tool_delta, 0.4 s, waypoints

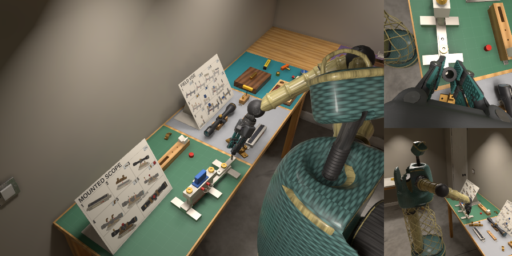R 221 1209 1215, -40 88 -24, -50 1 87, 22. Base. Camera 1347, 1 66 75, 100 -1 0

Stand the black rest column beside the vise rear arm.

R499500503500500501478 B500500500
